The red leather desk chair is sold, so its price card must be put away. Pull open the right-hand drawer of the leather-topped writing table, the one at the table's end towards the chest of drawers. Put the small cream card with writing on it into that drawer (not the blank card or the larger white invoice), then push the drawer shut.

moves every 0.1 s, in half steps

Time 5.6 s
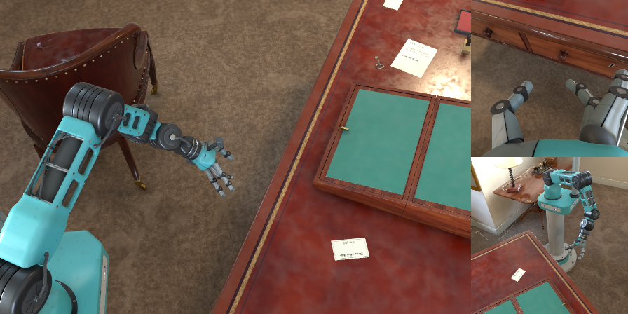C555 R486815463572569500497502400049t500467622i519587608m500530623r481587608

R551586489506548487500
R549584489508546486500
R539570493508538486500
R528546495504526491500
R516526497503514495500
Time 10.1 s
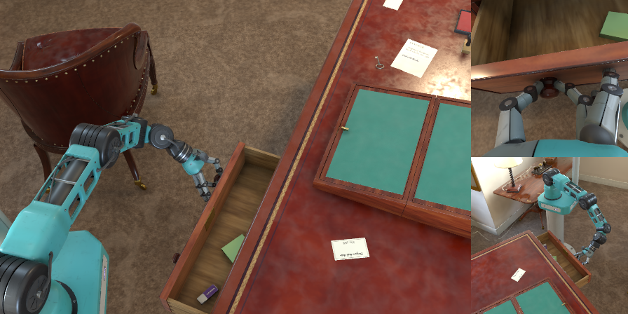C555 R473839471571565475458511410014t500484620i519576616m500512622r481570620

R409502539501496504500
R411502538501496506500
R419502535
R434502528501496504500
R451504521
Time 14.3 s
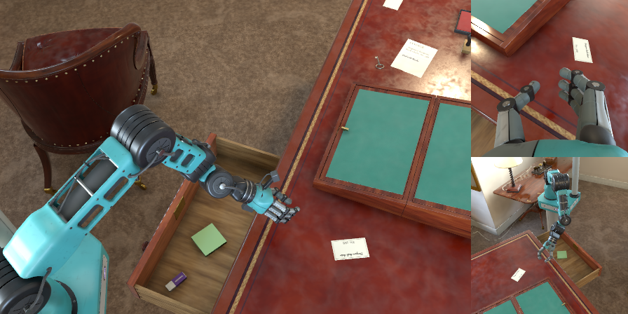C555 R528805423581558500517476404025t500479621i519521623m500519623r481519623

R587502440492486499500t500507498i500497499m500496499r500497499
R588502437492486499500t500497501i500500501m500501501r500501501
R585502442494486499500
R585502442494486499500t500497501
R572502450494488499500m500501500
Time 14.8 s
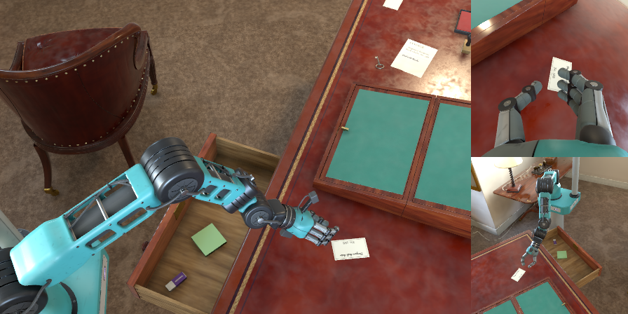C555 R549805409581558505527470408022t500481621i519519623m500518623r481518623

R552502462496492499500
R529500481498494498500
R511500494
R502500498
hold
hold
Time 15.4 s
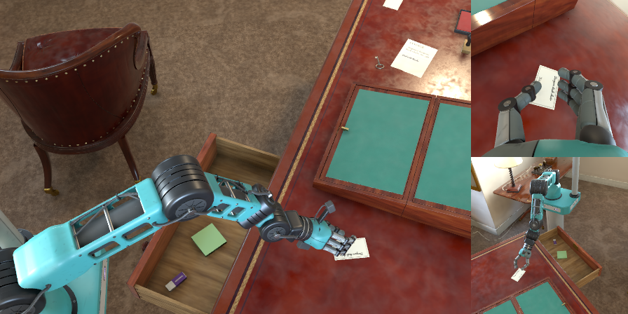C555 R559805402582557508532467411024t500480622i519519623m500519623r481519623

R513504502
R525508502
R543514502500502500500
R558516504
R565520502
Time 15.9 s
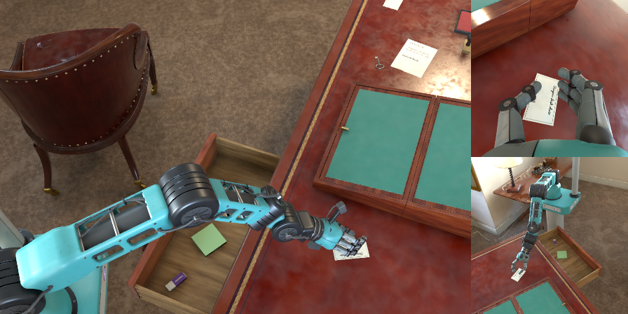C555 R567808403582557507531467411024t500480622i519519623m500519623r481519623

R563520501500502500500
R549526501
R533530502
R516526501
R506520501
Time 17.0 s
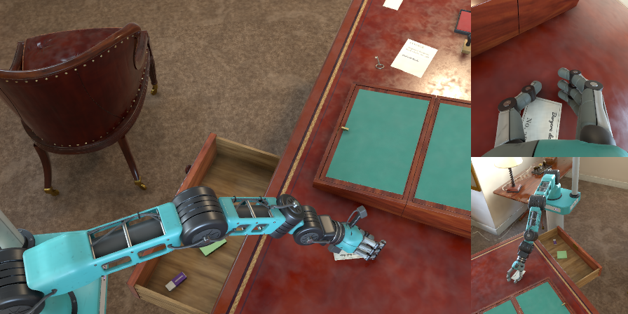C555 R579815403582557506530466411024t500480621i519519623m500519623r481519623

R482508501498502502500
R465508498498506502500
R450508495498512500500t500498501
R440506493500516500500r500497499
R434506494500520502500
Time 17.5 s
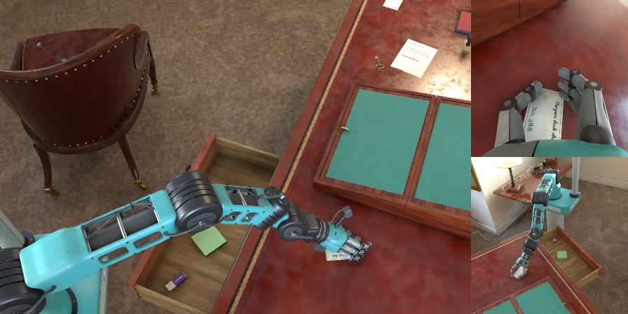C555 R568815402582557499522466409023t500481621i519519623m500519623r481520624

R432506494498522502500t500497501
R431506498498524502500r500497499
R431506500500524502500t500497501
R431506502500524502500t500496501
R432506504498524502500r500497500
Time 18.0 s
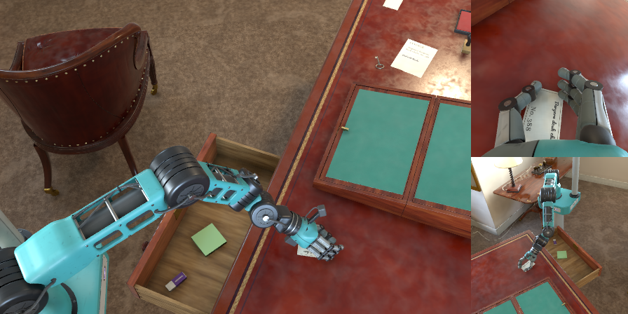C555 R551815402580557482502466406023t500481622i519519623m500519623r481519623

R432506508498524500500
R433506512498522500500
R431506514498520502500t500496501
R434506518500514502500
R435506522
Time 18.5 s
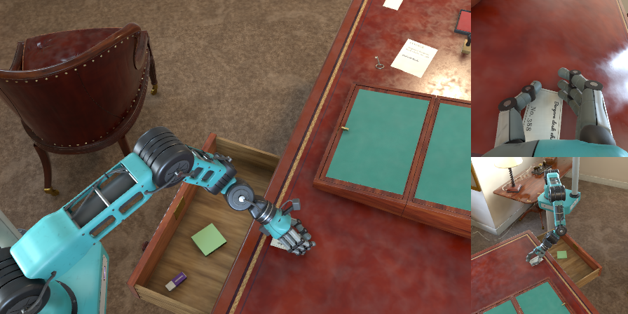C555 R534815406576557469487466407024t500480622i519519623m500519623r481519624

R435506524
R436506526498502502500r500497499
R436504526
R437504524t500496501
R441504523r500498499
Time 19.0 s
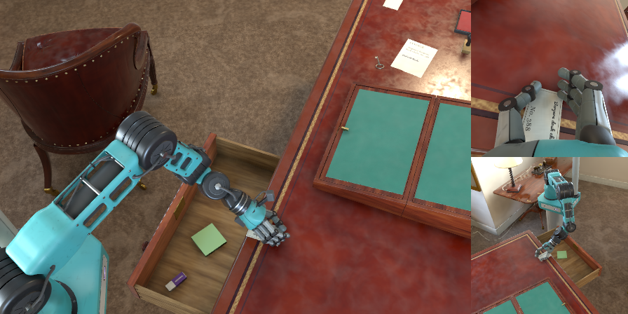C555 R518816412575557468486466407024t500480622i519519623m500519623r481518623

R449504519r500499499
R460504515
R473504509
R487504504
Rr500501500
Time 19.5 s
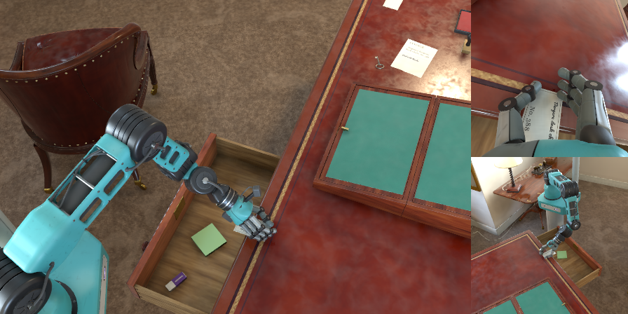C555 R511816415575557468486466407024t500480622i519519623m500519623r481518622

Rt500495501
Rr500501501
R498502498r500501501
R498488498
R498472500496496501500
R485470505484492503500t500499500
R466478512472486505500t500502500
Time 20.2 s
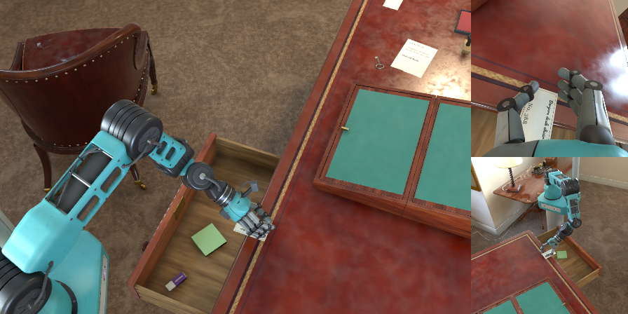C555 R509811416576556467491459409028t500476622i519519623m500519623r481519623

R457486518466484504500t500503499
R455492518464484504500
R455496518464482504500
R456498516464482504500m500501500r500501500
R460502515464484504500
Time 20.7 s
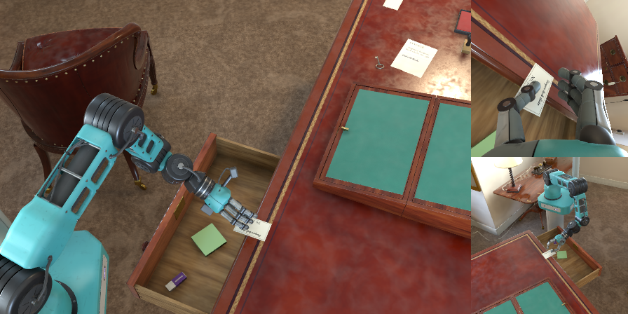C555 R497809420579548462506432427025t500479622i519519623m500519623r481519623

R462504515464484504500t500499500i500501500m500502500r500502500
R464508515464482504500
R468512512464482504500t500498500i500502500r500502500
R472514511464484504500t500498500i500502500m500502500r500502500
R474516511464484504500
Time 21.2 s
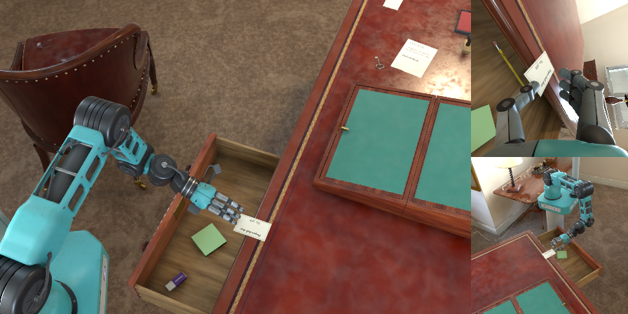C555 R488812424584538461519412456029t500477622i519521623m500521623r481521623

R474516511466484504500t500498500i500502500m500502500r500502500
R475516511466484504500
R481512507474488503500t500498500i500502500m500502500r500502500
R489508504484492503500
R494504503492496501500
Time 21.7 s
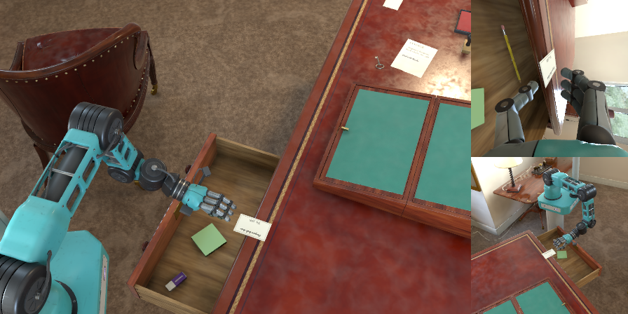C555 R483815426587532462525406479034t500475622i519523623m500524623r481524623

hold
hold
hold
R508506497496498501500t500502500i500499500m500498500r500499500
R515512493492496501500t500506499i500497499m500496499r500497499
R525516489492494501500t500503500i500496500m500496500r500496500
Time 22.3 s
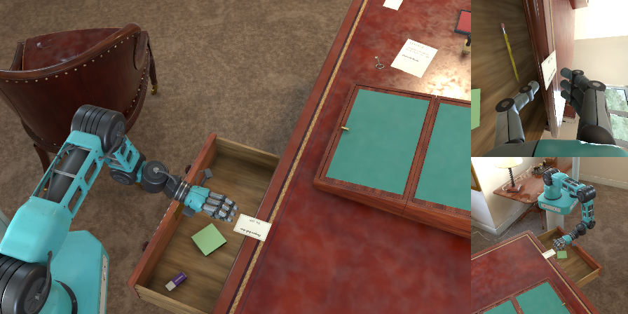C555 R485817425588530463526405484030t500477621i519522623m500522623r481522623

R528516487492494501500i500499500m500499500r500499500
R528512489494496501500t500505499i500497500m500497500r500497500
R526508489496498501500t500502500
R523506490t500504500i500495500m500495500r500495500
R519504491498500500500t500504500i500495500m500495500r500495500
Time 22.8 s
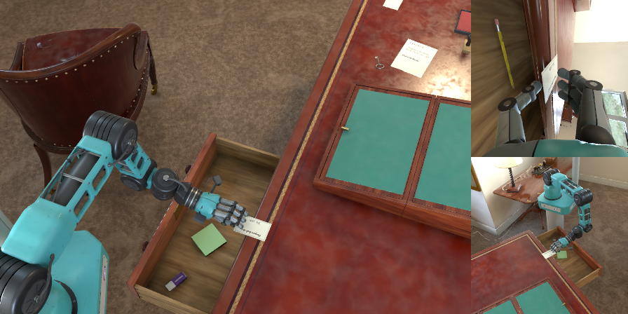C555 R492819422588529464527404488022t500481621i519518623m500517623r481518623

R511502496t500501500i500499500m500499500r500499500
Rt500505498i500498499m500497499r500498499
Rt500501500i500499500m500499500r500498500
Rt500503500i500498500m500498500r500498500
Rt500499501i500500501m500500501r500500501
Rt500502501i500497500m500496500r500497500
Rt500503501i500495500m500495500r500495500
Rt500504501m500495500
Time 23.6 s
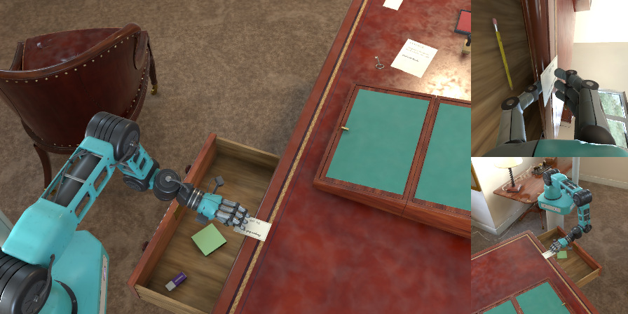C555 R493819421588529464527404489014t500485621i519514623m500513623r481514623

Rt500505500i500495500m500495500r500495500
Rt500505500i500495500m500495500r500495500
Rt500506500i500495500m500495500r500495500
Rt500505500i500495500m500495500r500495500
Rt500505500i500495500m500496500r500495500
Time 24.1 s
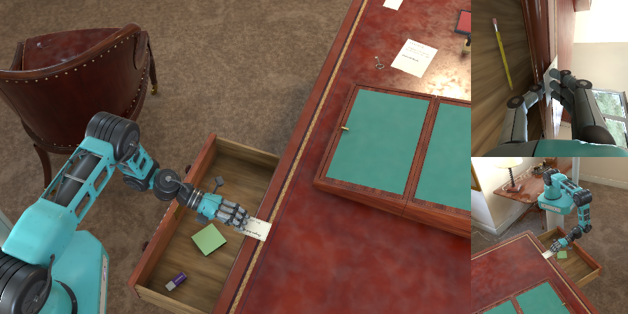C555 R493819422588529464527404489000t500492622i519506623m500506624r481507623

Rt500504498i500498499m500497499r500498499
Rt500509495i500496498m500495497r500497498
Rt500513492i500494497m500493496r500495497
hold
Rt500513494i500493497m500492497r500494498
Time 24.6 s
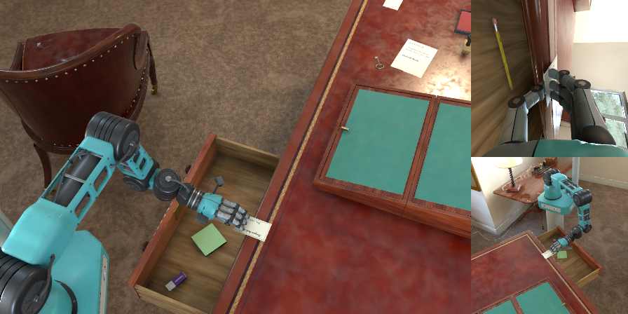C555 R493819421588529464527404489000t500493621i519505623m500505623r481505623

R500500500
hold
R500498500
R496486503
R491470504
R481454509
R473448517500498502500
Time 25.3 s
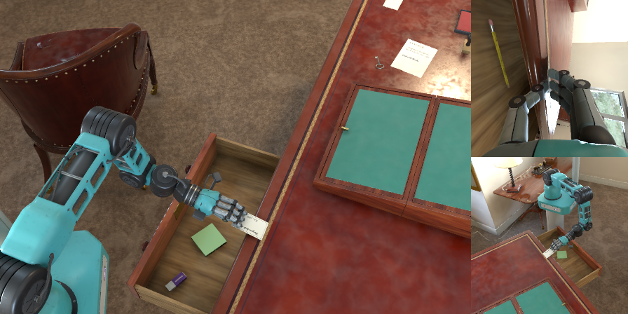C555 R491813422588529464527404489000t500494621i519505623m500505623r481505623

R456462536501496506500
R441482555504494509500
R446506571505490515500
R463526576506486521500
R501544573506482523500
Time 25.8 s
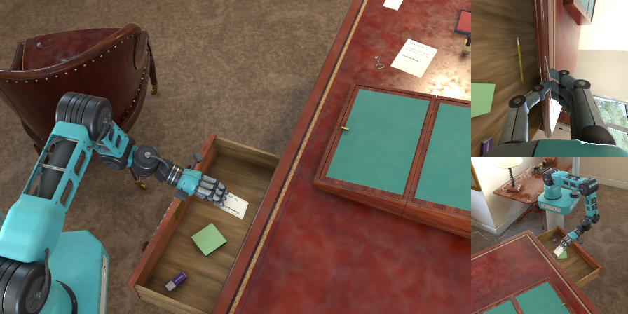C555 R479810435587538470537408488000t500494621i519505623m500505623r481505623

R534554567507480525500
R553558557507482527500
R554556553507482525500
R544542539506486519500
R529528523504492513500
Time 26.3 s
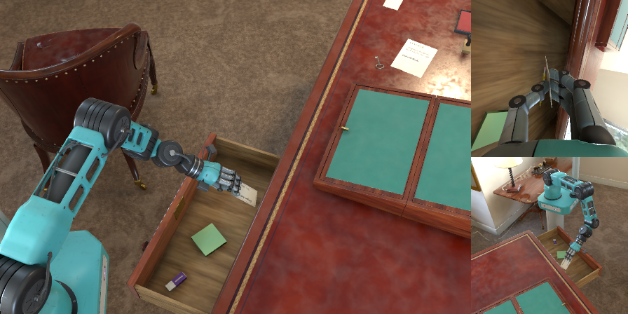C555 R490825453579560488559420492000t500494621i519505623m500505623r481505623

R514512512503496506500
hold
hold
hold
R508510499
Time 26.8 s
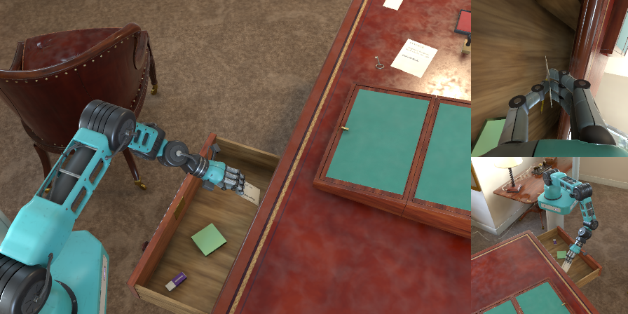C555 R492827455578562490561421492000t500494621i519505623m500505623r481505623

R518522497
R528536495
R533542494t500511494m500491496r500493497
R531544494
R526538497
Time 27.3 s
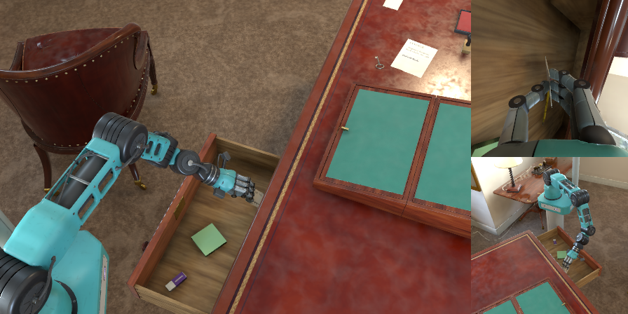C555 R498835454578562490561421492000t500494621i519505623m500505623r481505623

R518530499
R512524498500500502500t500508496i500495498m500494497r500495498
R502518500501500506500t500503499i500498499m500498499r500498499
R494512501502498510500t500499500i500501500m500501500r500501500
R490514502503498516500
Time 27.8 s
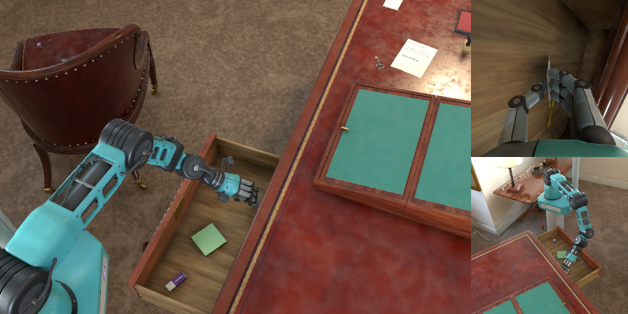C555 R501842453576565490564424492000t500493622i519506623m500505624r481505623

R488516502502500520500i500501500m500501500r500501500
R484516501502502520500t500499500i500501500m500501500r500501500
R478514502503500516500t500498500i500503500m500503500r500503500
R470510503502500510500t500493499i500507499m500508499r500507499
R464506504t500489499i500509500m500510499r500509500
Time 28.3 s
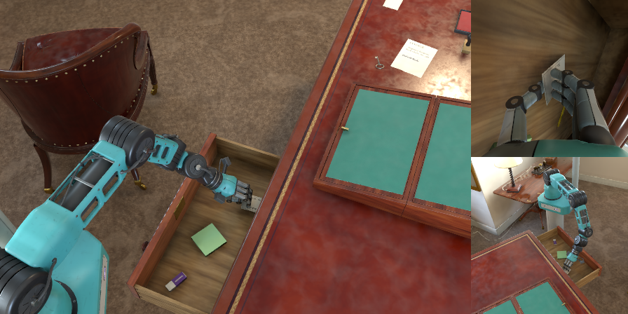C555 R494846454565575492575434490007t500489622i519510623m500511623r481510623

R462504505500500502500t500492500i500507500m500507500r500507500
R470502503t500496500
R482500503
hold
R500500500
hold
R500498500
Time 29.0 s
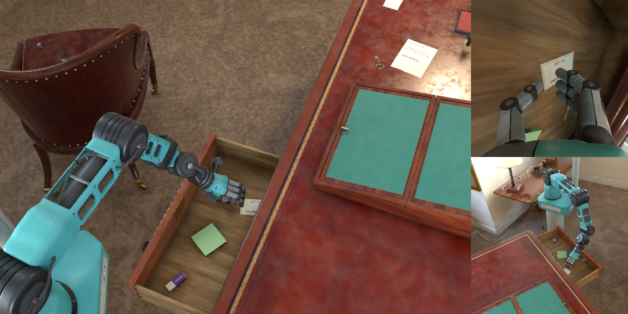C555 R489846455565576492575435490018t500483622i519516623m500516623r481516623

R496486501
R492468501m500499500
R484438501t500501500i500499500r500499500
R472416501500502498500m500498500r500498500
R452410505499504494500t500504500i500495500m500496500r500496500
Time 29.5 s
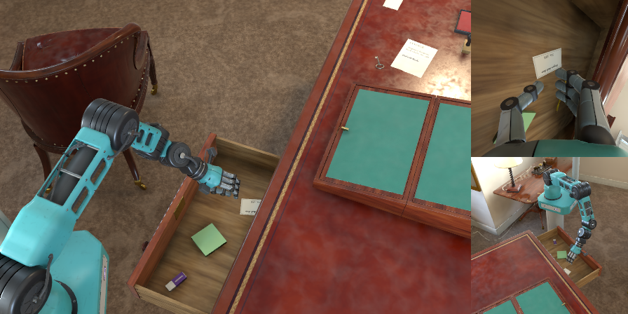C555 R484831455566575491574434489016t500484621i519515623m500515623r481515623

R434418508496506491500t500506498i500497499m500496499r500497499
R419434511496510489500t500501500i500499500m500498500r500499500
R408448510496512487500t500502500i500497500m500496500r500497500
R398470510495512485500t500503501i500496500m500495500r500496500
R392488509497512484500i500496500m500495500r500495500
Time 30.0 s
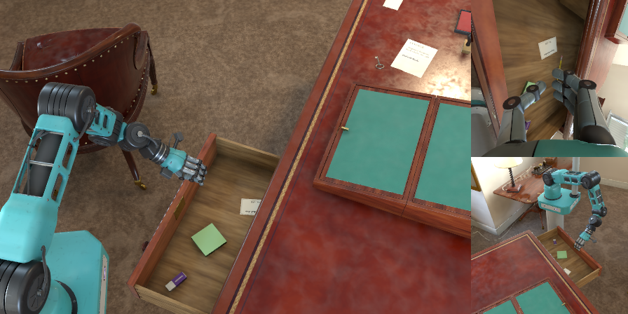C555 R463818457572567484566426486008t500487621i519511623m500510623r481511623

R392502507497512484500t500504500i500496500m500495500r500495500
R394514507495510485500t500505500i500496500m500495500r500496500
R408540507496510487500t500505500i500496500r500495500
R428566505498508488500t500504500i500495500m500497500r500496500
R464588500499506492500t500503499i500499500m500497499r500498500
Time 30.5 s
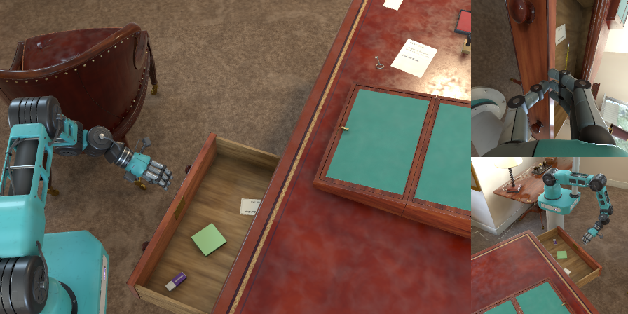C555 R436828459579556475554417482000t500493622i519505623m500505624r481504623

R493598497t500511495i500495498m500492497r500495498
R523576490t500515493i500493497m500490496r500493497
R538548485t500507497i500497499m500494498r500497499
R542520484t500501500i500502501m500496499r500502501
R545508482i500503501m500496498r500503501
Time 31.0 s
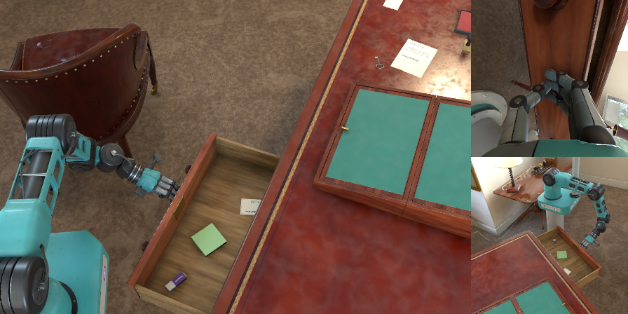C555 R442842456579556474553417482000t500495621i519501621m500505624r481500622

R559502477t500501499i500502501
R583504465t500503498
R594504461t500503498
R600502458m500500501
R600502458t500503498m500501500r500501501
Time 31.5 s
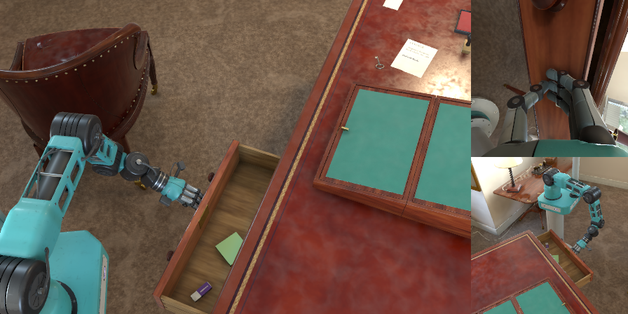C555 R464842447579556474553417482000t500492622i519503622m500502622r481501621

R604502455t500503498
R600502458
R602502455t500502499
R600502458
R602502457500500502500t500502499m500502501
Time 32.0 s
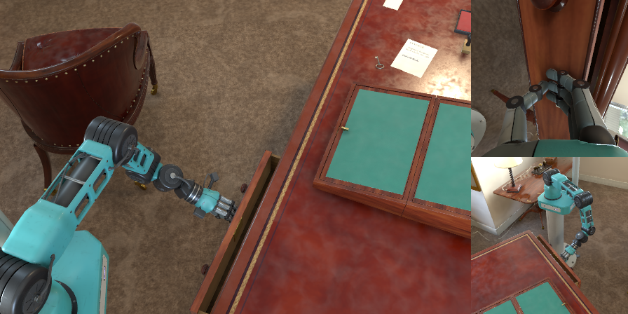C555 R486842438579556474553417482000t500491621i519503622m500502622r481500621

R593502461
R581500465
R560500475
R543502482t500502499
R532502486m500503502
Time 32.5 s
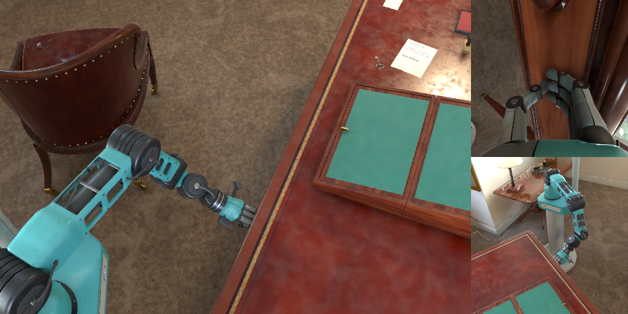C555 R504842431578556474553417482000t500491621i519503622m500502621r481500621

R526500489
R519500491t500502499m500504502
hold
Rt500503498
Rt500503498m500507502
R515502493t500502498
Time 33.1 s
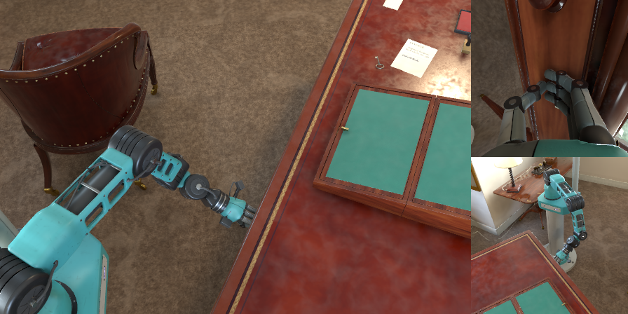C555 R505842430579556474553417482000t500489621i519501621m500500620r481497620

R502502498m500507503
R485502505t500501499i500503501m500508503r500506502
R455496518t500489504i500515505m500520507r500518506
R426486532t500462507i500535507m500538507r500541507
R415470538t500446501i500549503m500553501r500547504
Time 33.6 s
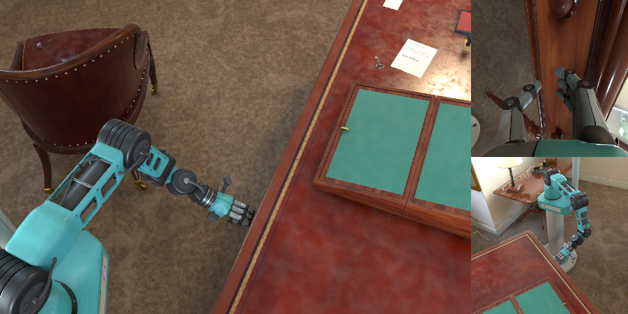C555 R496841434579556474553417482025t500480624i519515627m500520628r481515627

R417458535m500541497r500547496
R423448532i500531494m500528493
R430446529r500517495
R447456524m500506497
R466472514i500505498m500501499
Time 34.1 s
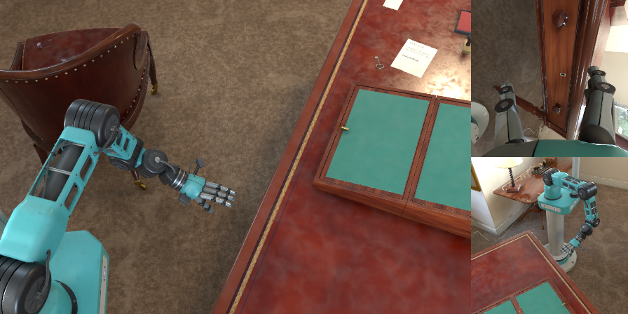C555 R476828442578556474553417482106t500436622i519561624m500564624r481562623

R483488507
hold
Rt500501500
R502500500
Rm500499500
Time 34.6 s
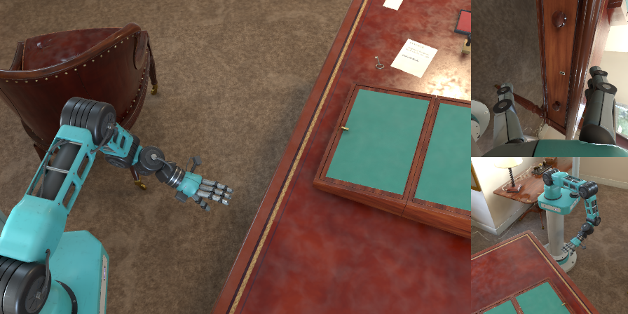C555 R475827443578556474553417482106t500436622i519563623m500564623r481562623

hold
hold
hold
hold
hold
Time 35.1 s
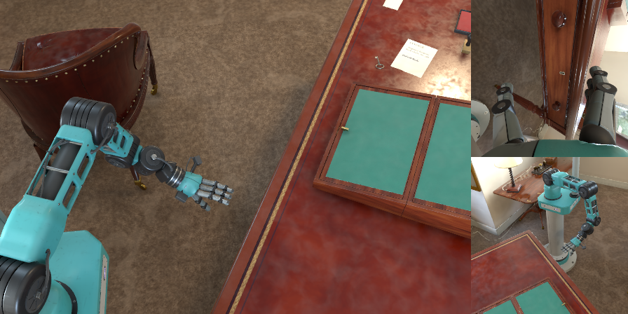C555 R475827443578556474553417482106t500436622i519563623m500562623r481562623

done
